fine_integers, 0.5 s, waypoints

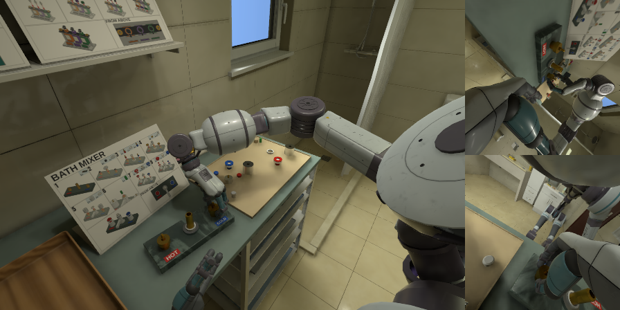R 701 -17 869, 0 -1 -100, -100 0 0, 29, tips 21 35 152, 34 80 154, 9 88 154. L 503 179 972, 7 -85 52, -44 44 78, 119, tips 21 14 152, 30 -130 154, 6 -130 154. Base. Camera 236 388 1504, 56 -61 -56, -75 -67 -1
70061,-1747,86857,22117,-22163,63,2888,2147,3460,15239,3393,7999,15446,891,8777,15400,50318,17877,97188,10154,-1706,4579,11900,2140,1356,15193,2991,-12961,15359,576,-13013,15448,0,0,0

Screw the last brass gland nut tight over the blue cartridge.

69633,-1634,86809,7297,-30502,50,1179,2407,6021,14447,3194,6521,14998,843,7412,14941,50302,17830,97214,10151,-1712,4580,11900,2136,1350,15194,2991,-12959,15360,574,-13010,15448,-16,-5,2
